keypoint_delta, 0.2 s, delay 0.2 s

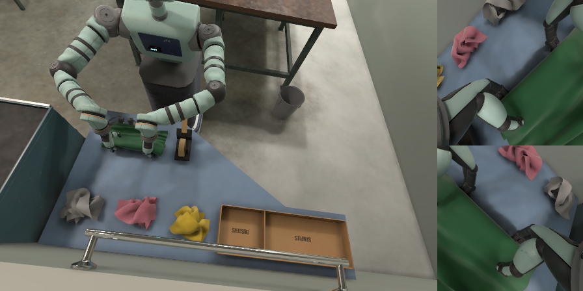R -362 852 409, 12 88 46, -10 47 -88, 36, tips 12 16 104, 18 63 105, 4 66 105. L -217 851 392, -1 88 47, 10 -47 88, 35, tips 12 -16 105, 18 -63 105, 3 -66 105. Base. Camera 875, 10 90 43, 99 -11 0

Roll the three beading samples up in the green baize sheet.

R500496505501510492498509470t500496500i500504500m499508500 L501497506498509491495508469t500504500i500496500m500493500
